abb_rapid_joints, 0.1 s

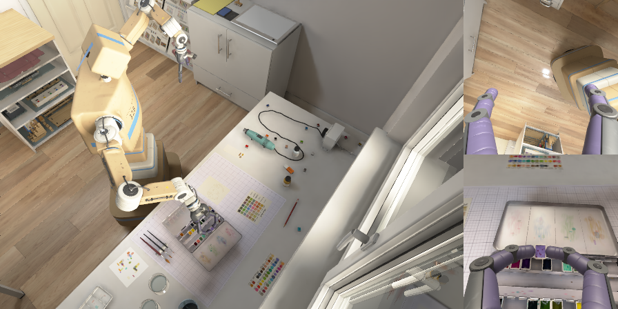R joints 95 76 -114 99 -49 -46 -116, 436 -626 40, 46 -54 -70, -77 -64 -1, 13, tips 0 -15 130, 0 14 131. L joints 131 40 -112 112 -83 28 -132, 370 291 192, 0 0 -100, -34 -94 0, 126, tips 0 75 146, 0 -74 147. Torso joints 397. Base. Camera 423 -1102 1406, 10 54 -84, 99 -14 2
T_ROB_R: MoveAbsJ [94.6,76.1,-113.8,99.1,-49.3,-45.7,-115.7], vmax, fine, tool0;
T_ROB_R: g_MoveTo 12.7;
T_ROB_R: Set_thumb [0.0,-15.4,130.1];
T_ROB_R: Set_index [0.0,13.9,130.5];
T_ROB_L: MoveAbsJ [131.3,40.0,-112.2,111.6,-82.9,27.6,-132.4], vmax, fine, tool0;
T_ROB_L: g_MoveTo 126.1;
T_ROB_L: Set_thumb [0.0,74.6,146.0];
T_ROB_L: Set_index [0.0,-74.1,146.5];
Set_torso [397.0];
Set_base [0.0,0.0,0.0];

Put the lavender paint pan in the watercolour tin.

T_ROB_R: MoveAbsJ [93.1,73.9,-113.6,99.7,-52.1,-47.0,-110.4], vmax, fine, tool0;
T_ROB_R: g_MoveTo 9.9;
T_ROB_R: Set_thumb [0.0,-14.1,129.6];
T_ROB_R: Set_index [0.0,12.1,130.3];
T_ROB_L: MoveAbsJ [131.3,40.0,-112.1,111.6,-82.9,27.5,-132.3], vmax, fine, tool0;
Set_base [-0.3,0.2,0.0];
